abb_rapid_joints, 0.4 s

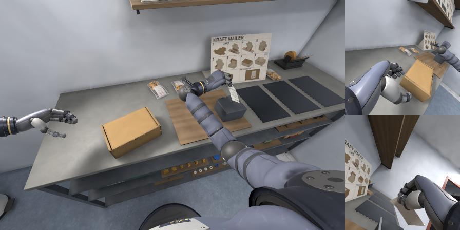R joints 33 13 -22 79 -77 -101 73, 589 -422 1012, 9 -86 -50, 5 -50 87, 0, tips 15 41 124, 21 53 125, 4 51 126, -12 48 121, -28 50 109. L joints 99 66 -126 81 -7 52 143, 524 287 989, -33 -74 -58, -91 40 0, 56, tips 15 -10 125, 21 -81 126, 4 -82 125, -12 -82 122, -28 -83 109. Torso joints 714. Base. Head -16 50. Camera 125 -20 1421, 62 -17 -77, -27 -96 0
T_ROB_R: MoveAbsJ [33.1,13.5,-22.0,78.9,-76.9,-100.6,72.7], vmax, fine, tool0;
T_ROB_R: g_MoveTo 0.0;
T_ROB_R: Set_thumb [15.2,41.1,124.0];
T_ROB_R: Set_index [20.5,53.1,125.1];
T_ROB_R: Set_middle [4.3,50.9,125.5];
T_ROB_R: Set_ring [-12.1,48.2,121.2];
T_ROB_R: Set_little [-27.9,49.8,109.4];
T_ROB_L: MoveAbsJ [99.5,66.2,-126.3,81.4,-6.9,51.9,143.1], vmax, fine, tool0;
T_ROB_L: g_MoveTo 56.3;
T_ROB_L: Set_thumb [15.2,-10.3,124.5];
T_ROB_L: Set_index [21.1,-81.1,125.7];
T_ROB_L: Set_middle [4.0,-82.1,125.4];
T_ROB_L: Set_ring [-12.1,-82.4,121.8];
T_ROB_L: Set_little [-27.5,-83.4,109.0];
Set_torso [714.0];
Set_base [0.0,0.0,0.0];
Set_head [-15.6,50.1];

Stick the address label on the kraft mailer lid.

T_ROB_R: MoveAbsJ [24.2,17.2,-25.9,96.6,-70.7,-92.4,68.5], vmax, fine, tool0;
T_ROB_R: Set_thumb [16.8,53.3,119.0];
T_ROB_R: Set_index [20.2,46.5,122.6];
T_ROB_R: Set_middle [4.5,47.4,123.8];
T_ROB_R: Set_ring [-12.3,47.5,120.9];
T_ROB_R: Set_little [-27.8,49.7,109.4];
T_ROB_L: MoveAbsJ [100.4,66.3,-125.9,85.7,-9.5,46.2,141.0], vmax, fine, tool0;
T_ROB_L: g_MoveTo 43.0;
T_ROB_L: Set_thumb [15.2,-16.8,124.5];
T_ROB_L: Set_index [21.1,-73.6,125.5];
T_ROB_L: Set_middle [4.0,-74.3,125.4];
T_ROB_L: Set_ring [-12.1,-74.6,121.8];
T_ROB_L: Set_little [-27.5,-74.6,109.0];
Set_torso [715.1];
Set_base [-0.1,0.0,0.0];
Set_head [-15.5,50.2];
